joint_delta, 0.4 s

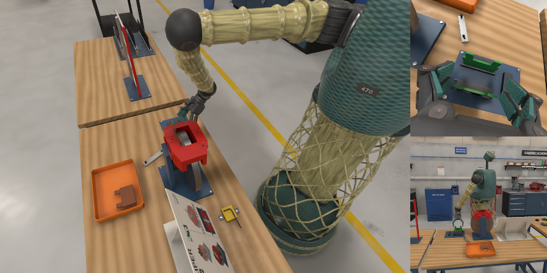R joints 97 27 -36 120 -32 68 -152, 396 -665 101, 54 -24 -81, -40 -92 0, 101. Torso joints 801. Base. Camera 986 34 944, -51 -47 -72, -68 73 1

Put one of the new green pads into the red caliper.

R500500500499499499501477 B500500500
